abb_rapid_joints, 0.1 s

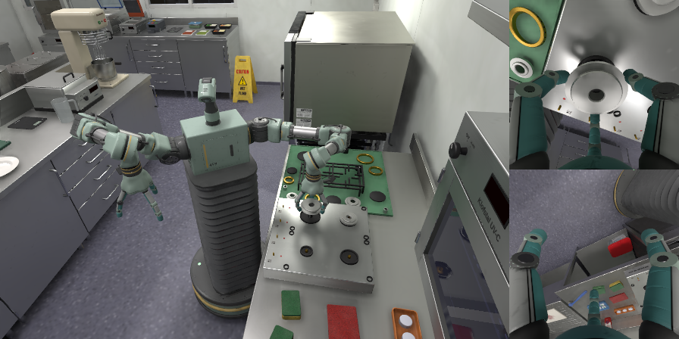R joints -22 134 38 96 -87 113 83, 417 -346 352, 0 0 -100, 0 100 0, 142, tips 0 -82 147, 71 41 147, -71 41 147. L joints 91 57 -81 116 -128 123 44, 430 287 133, -1 0 -100, 89 46 -1, 87, tips 0 55 147, 43 -23 147, -45 -24 147. Torso joints 394. Base. Camera 1297 -248 1080, -76 26 -60, 35 93 -5
T_ROB_R: MoveAbsJ [-21.8,133.8,38.4,96.5,-86.6,113.4,83.4], vmax, fine, tool0;
T_ROB_R: g_MoveTo 142.1;
T_ROB_R: Set_thumb [0.0,-81.8,146.7];
T_ROB_R: Set_index [70.7,40.8,146.7];
T_ROB_R: Set_middle [-70.7,40.8,146.7];
T_ROB_L: MoveAbsJ [90.8,57.3,-80.6,116.4,-127.6,123.1,44.4], vmax, fine, tool0;
T_ROB_L: g_MoveTo 87.4;
T_ROB_L: Set_thumb [0.0,55.2,146.6];
T_ROB_L: Set_index [42.9,-23.4,146.7];
T_ROB_L: Set_middle [-44.9,-24.0,146.7];
Set_torso [394.1];
Set_base [0.0,0.0,0.0];

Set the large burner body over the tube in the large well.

T_ROB_L: MoveAbsJ [90.3,56.9,-80.5,116.1,-127.8,122.5,44.9], vmax, fine, tool0;
T_ROB_L: g_MoveTo 72.0;
T_ROB_L: Set_thumb [0.0,43.3,145.8];
T_ROB_L: Set_index [29.3,-16.6,144.6];
T_ROB_L: Set_middle [-28.2,-13.3,144.1];
Set_base [0.0,-0.1,0.0];
